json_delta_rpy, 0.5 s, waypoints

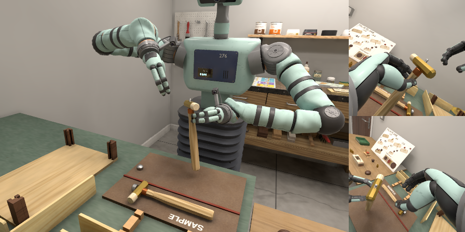R 495 -30 1130, -4 39 -92, 92 38 12, 32, tips 12 17 104, 20 61 105, 6 61 105. L 467 47 1053, 66 -74 -9, -74 -62 -26, 10, tips 14 -28 105, 19 -52 105, 5 -50 105. Base. Camera 993 224 1260, -85 -39 -35, -42 91 3

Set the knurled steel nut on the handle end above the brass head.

{"right": {"position": {"x": 5.9, "y": -14.8, "z": -16.7}, "rotation": {"roll": -5.3, "pitch": -2.0, "yaw": 12.4}, "thumb": {"thumb_x": 0.2, "thumb_y": -0.5, "thumb_z": 0.0}, "index": {"index_x": 0.0, "index_y": 0.6, "index_z": -0.1}, "middle": {"middle_x": 0.0, "middle_y": 0.1, "middle_z": 0.0}}, "left": {"position": {"x": -2.5, "y": 10.6, "z": 1.0}, "rotation": {"roll": -2.3, "pitch": 1.6, "yaw": -17.8}, "grip": 0.00, "thumb": {"thumb_x": 2.1, "thumb_y": -24.2, "thumb_z": -10.2}, "index": {"index_x": -1.2, "index_y": 11.1, "index_z": -4.0}, "middle": {"middle_x": -0.3, "middle_y": 11.7, "middle_z": -5.7}}, "base": {"forward": -0.1, "left": 0.0, "turn_left": 0.0}}
